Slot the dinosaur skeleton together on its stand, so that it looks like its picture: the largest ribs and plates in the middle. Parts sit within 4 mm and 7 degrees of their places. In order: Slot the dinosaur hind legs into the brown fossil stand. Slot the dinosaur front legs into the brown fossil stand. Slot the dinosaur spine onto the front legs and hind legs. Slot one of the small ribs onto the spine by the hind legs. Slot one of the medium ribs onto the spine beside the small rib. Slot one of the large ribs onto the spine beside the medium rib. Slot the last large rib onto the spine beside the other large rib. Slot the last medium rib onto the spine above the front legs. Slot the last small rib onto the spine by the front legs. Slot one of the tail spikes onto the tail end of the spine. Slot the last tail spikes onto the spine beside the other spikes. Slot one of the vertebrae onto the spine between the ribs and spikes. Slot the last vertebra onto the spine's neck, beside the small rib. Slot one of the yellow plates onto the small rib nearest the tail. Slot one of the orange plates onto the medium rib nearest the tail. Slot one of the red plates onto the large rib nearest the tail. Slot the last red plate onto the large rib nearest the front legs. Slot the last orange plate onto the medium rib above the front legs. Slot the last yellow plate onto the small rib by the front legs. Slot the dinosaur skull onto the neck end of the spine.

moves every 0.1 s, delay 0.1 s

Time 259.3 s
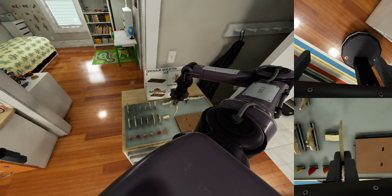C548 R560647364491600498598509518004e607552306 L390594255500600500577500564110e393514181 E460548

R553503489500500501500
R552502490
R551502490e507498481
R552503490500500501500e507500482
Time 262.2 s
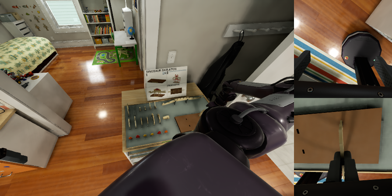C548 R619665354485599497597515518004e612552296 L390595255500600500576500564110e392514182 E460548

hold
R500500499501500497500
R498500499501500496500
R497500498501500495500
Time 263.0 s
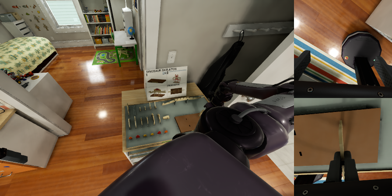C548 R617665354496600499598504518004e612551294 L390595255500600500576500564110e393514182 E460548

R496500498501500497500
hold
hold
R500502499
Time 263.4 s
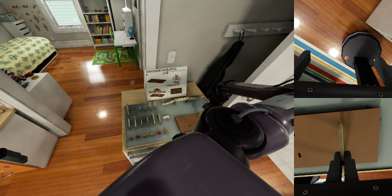C548 R616665353500600500598500518004e613551293 L390595255500600500576500564110e392514182 E460548

R500505499e498504504
R499504499e500505502
R499501499500499500500
hold
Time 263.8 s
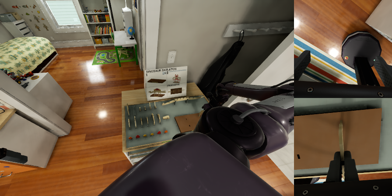C548 R616667353500600500598500519004e612552294 L390595255500600500576500564110e392514181 E460548

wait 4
R499499498
hold
hold
R499499498500500501511
hold
hold
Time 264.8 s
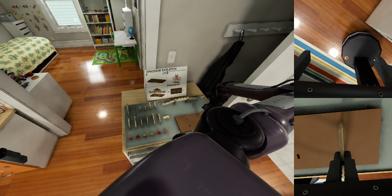C548 R616667353500600500598500519008e612552294 L389595255500600500576500564110e392514181 E460548

hold
hold
hold
R500494499
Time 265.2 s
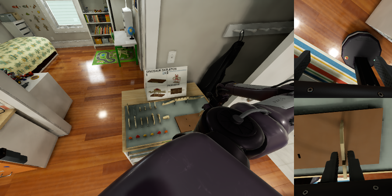C548 R616667353499600500598501519015e612552294 L390595255500600500576500564110e393514182 E460548

R500485499
R499480499500500500505
R496478499
R486482500
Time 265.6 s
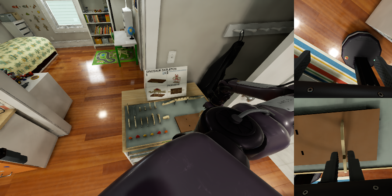C548 R615660354499600500598501519015e613550291 L390595255500600500576500564110e392514182 E460548

R472488502
R459494505
R451497507
R449498507
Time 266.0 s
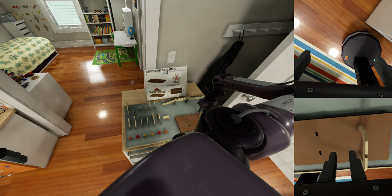C548 R601657356499600500598501519020e613550291 L389595255500600500576500564110e392514182 E460548

R449498506e494508519
R449498506
R449498506
R449499506
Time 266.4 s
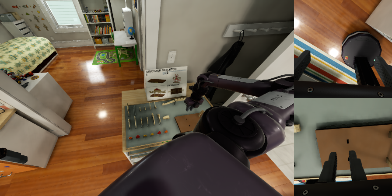C548 R576656359499600500598501519020e609553302 L390595255500600500576500564110e393514182 E460548

R448499506500500500500
R448498506
R449498506
R449498506
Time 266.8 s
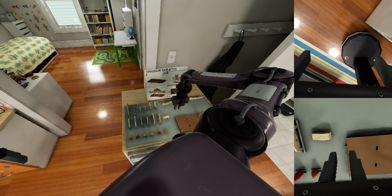C548 R556656362500600500598500519020e603553312 L390595255500600500576500564110e393514181 E460548

R449498506
R449498506
R450499506
R449499506e460500530
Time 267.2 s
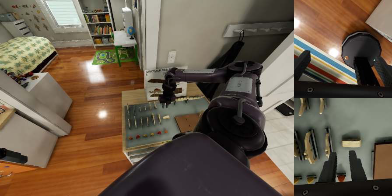C548 R531656365500600500598500519020e587555328 L390595255500600500576500564110e393514181 E460548

R449498506
R449497507
R450499506
R449498506
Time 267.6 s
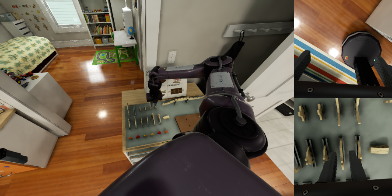C548 R508655369500600499598500519020e569555339 L390595255500600500576500564110e393514181 E460548

R449498506
R450498506
R449498506
R449498507e444503504
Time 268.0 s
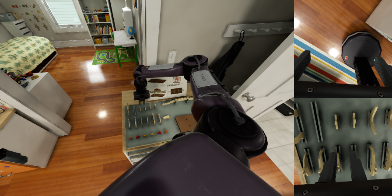C548 R489655371500600499598500519020e554557342 L390595255500600500576500564110e393514181 E460548

R450498507e442501500
R453499507501500500500
R458502505
R469507503
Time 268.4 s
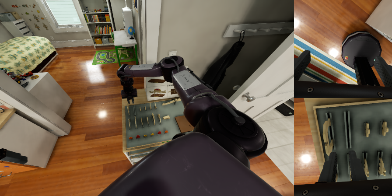C548 R465655375500600499598500519020e525559341 L390595255500600500576500564110e394514181 E460548

R483511501
R495510500
R501504500
hold
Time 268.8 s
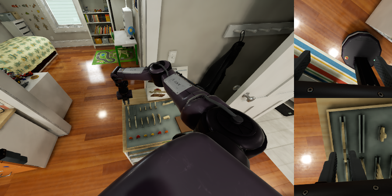C548 R460659375500600500598500519020e519562339 L390595254500600500576500564110e394514181 E460548

hold
hold
R501500499
R501501499
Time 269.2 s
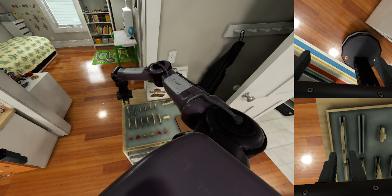C548 R460659376500600500598500519020e519562339 L390595255500600500576500564110e394514181 E460548

R502506499
R503511500500501500500
R503515500
R502515499
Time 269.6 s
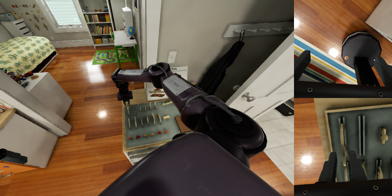C548 R460663376500600500598500518020e518563338 L390595255500600500576500564110e394514181 E460548

R501514498
R502511499
R502506499
hold
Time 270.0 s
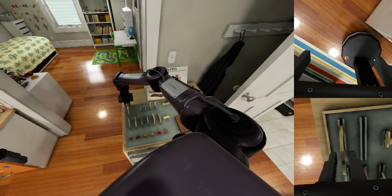C548 R460669376500600500598500518020e516568337 L390595255500600500576500564110e394514181 E460548

hold
R501499499500500500480
hold
R502499498
hold
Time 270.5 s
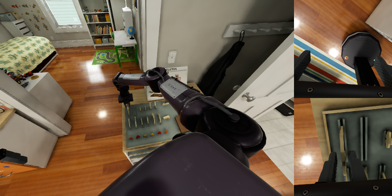C548 R460669376500600500598500518020e515568336 L390595255500600500576500564110e394514181 E460548

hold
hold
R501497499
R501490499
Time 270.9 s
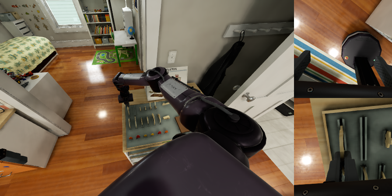C548 R460669376500600500598500518004e515568337 L390595255500600500576500564110e394514181 E460548

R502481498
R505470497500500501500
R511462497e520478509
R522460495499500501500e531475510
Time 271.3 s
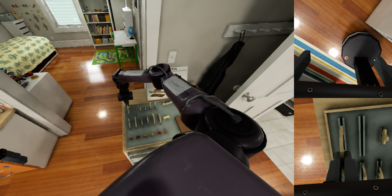C548 R461659376499600500598501518005e523560340 L390595254500600500576500564110e394514181 E460548

R533463492499500501500
R542472490499500502500
R548481489
R551489488499500502500
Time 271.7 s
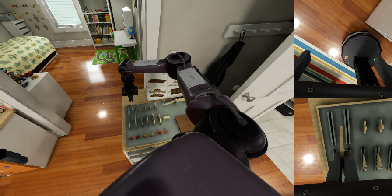C548 R476645372497600500598503518004e546553343 L390595254500600500576500564110e394514181 E460548

R551495488
R551501488499500501500
R550503488499500501500
R551505488500500501500
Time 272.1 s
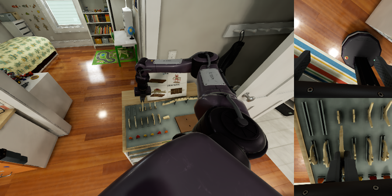C548 R495644368495600499598505518004e564553340 L390595255500600500576500564110e393514181 E460548

R551506488500500501500
R551507487499500501500
R550507487
R550507488500500501500
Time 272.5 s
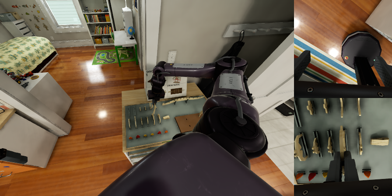C548 R520647363493600498598507518004e588554328 L390595255500600500576500564110e393514181 E460548

R550506488500500501500
R550506488500500501500
R550506488500500501500e527499467
R550507488500500502500e525501466 Le499501502
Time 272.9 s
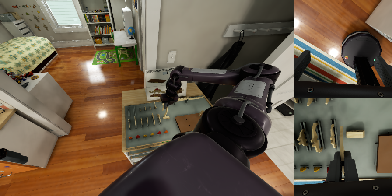C548 R542650358491600498598509518004e603553313 L390595255500600500576500564110e393514181 E460548

R549506487e522499466
R549506488500500501500e517498470
R551507487e514498470
R550506488500500501500
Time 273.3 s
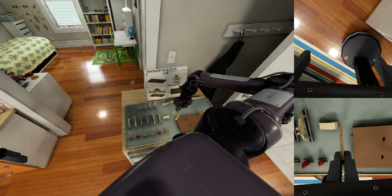C548 R564653354489599498598511518004e611553298 L390595255500600500577500564110e392514181 E460548

R549508488500500501500
R545512489500500501500
R537516491500500501500
R523518494
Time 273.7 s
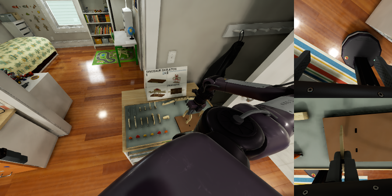C548 R585658349487599498597513518004e614551290 L390595255500600500576500564110e392514182 E460548

R510517497500500500500
R502509498e500505503
R500502498
hold
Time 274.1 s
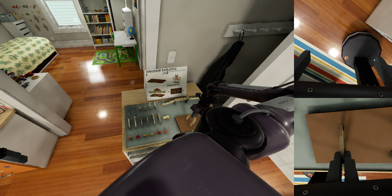C548 R589664348487599497597514518004e613552291 L390595255500600500576500564110e392514182 E460548

hold
R500499499
R501499499
hold
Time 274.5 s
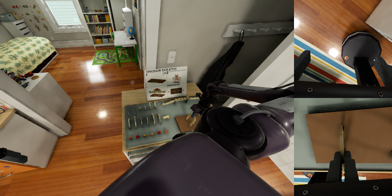C548 R589664348486599497597514518004e613552291 L390595255500600500576500564110e392514182 E460548

R500500499
R501500499
R503500500
R503501500500500500500
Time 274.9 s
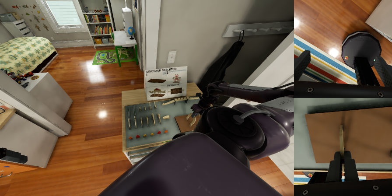C548 R590664349486599497597514518004e614552291 L390595255500600500576500564110e392514182 E460548

R503500500
R502500499
R501500499501500497500
R499500499501500496500
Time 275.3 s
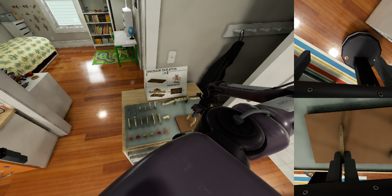C548 R590664349486599497597514518004e613552292 L390595255500600500576500564110e393514182 E460548

R497500498501500495500
R496500498502500494500
R495500498502500493500
R494500498501500494500
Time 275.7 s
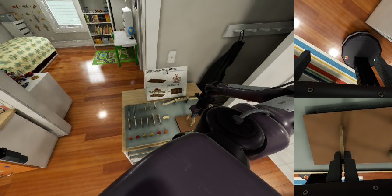C548 R588665348495600499598506518004e613551292 L390595255500600500576500564110e393514182 E460548

R495500498501500495500
R496500498501500497500
hold
hold
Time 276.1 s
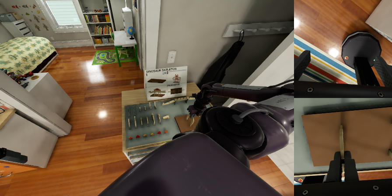C548 R587665348500600500598500518004e613551293 L390595255500600500576500564110e392514182 E460548

R500499499
hold
R500502499
R500505499499500500500
R499504499
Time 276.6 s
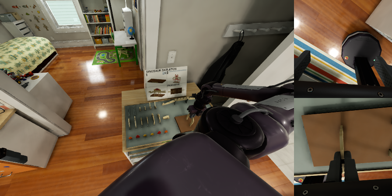C548 R587666348500600500598501518004e612551295 L390595255500600500576500564110e392514182 E460548

R499502499
R500500498
hold
hold
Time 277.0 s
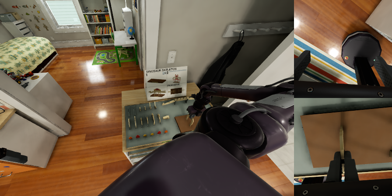C548 R587667348500600499598501518004e612551295 L390595255500600500576500564110e392514182 E460548

R500500498500500500511
hold
hold
hold
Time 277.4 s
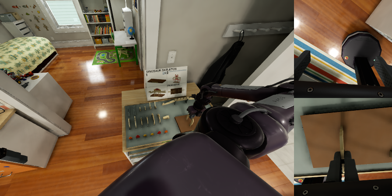C548 R587667348500600500598501518015e612551295 L390595255500600500576500564110e392514182 E460548

R500498499
R500490499
R500482499500499499505
R499482500500497499500
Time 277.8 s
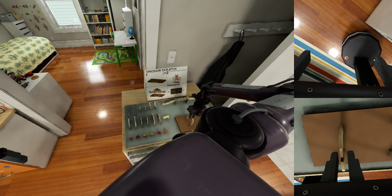C548 R587663348500600499598500519020e613551293 L390595255500600500576500564110e392514181 E460548

R500486501500495500500
R500490504500493501500
R500493508500491500500
R501496511500488500500
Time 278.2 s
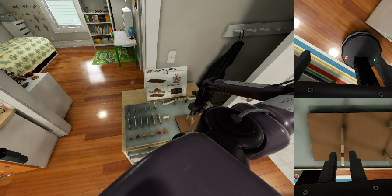C548 R587659350500600499596500529020e613550293 L390595255500600500576500564110e392514182 E460548

R501498514500485500500
R501499518501484500500
R501499521501483500500
R502500523500482500500
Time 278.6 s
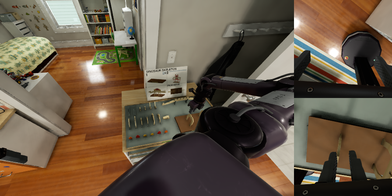C548 R587658357500600500588500548020e611550297 L390595255500600500576500564110e392514182 E460548

R502501524500482500500
R501501524500482500500
R502500523501482500500
R502500523501482500500
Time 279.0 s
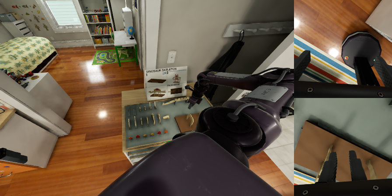C548 R588659368500600499571501571020e607551306 L390595255500600500576500564110e392514181 E460548

R502500523501482500500
R502501523500482500500
R502501523500483500500
R501500524501483500500
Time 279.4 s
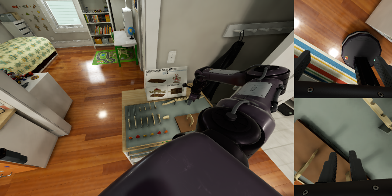C548 R589660380499600499546501589020e599553317 L390595255500600500576500564110e392514181 E460548

R502500524501482499500
R502501523501482499500
R502501523500482500500
R502501522500482500500
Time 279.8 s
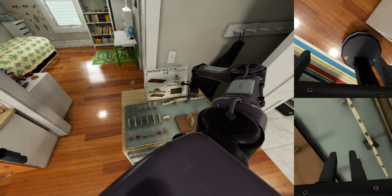C548 R590661391500600499520501598020e591557325 L390595255500600500576500564110e392514181 E460548

R501501522501483500500e473507521
R501501519501484500500
R501501515501484500500
R502505510501487499500
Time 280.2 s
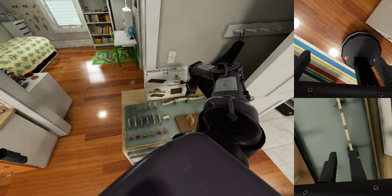C548 R590662400499600500494500600020e581560332 L390595255500600500576500564110e393514181 E460548

R501506508501490499500
R500507504500493500500
R500508500500495500500
R500505498
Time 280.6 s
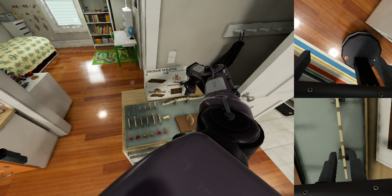C548 R591666403500600500482500598020e574564335 L390595255500600500576500564110e393514181 E460548

hold
hold
hold
hold
R500498498
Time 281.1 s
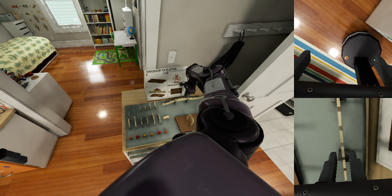C548 R591666403500600500482500598020e574565335 L390595255500600500576500564110e393514181 E460548

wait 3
R500504497
R500510497
R499513498
R499512499
